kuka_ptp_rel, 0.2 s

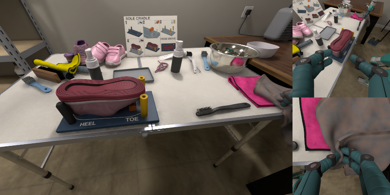R joints 35 91 -52 94 -96 43 -75, 415 -526 26, 21 0 -98, 2 -100 0, 0, tips 0 -9 146, 12 7 147, -12 6 146. L joints -5 62 33 125 -69 71 -136, 360 310 274, 37 -73 -58, -89 -45 -1, 40, tips 0 29 146, 12 -28 147, -12 -28 146. Torso joints 447. Base. Head -6 41. Camera 189 -9 296, 75 -8 -66, -10 -99 0

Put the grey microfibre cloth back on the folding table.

R: PTP_REL {A1 0.55, A2 -0.02, A3 0.25, A4 -0.22, A5 0.34, A6 0.75, A7 -0.26}
L: GRIP(39.8)
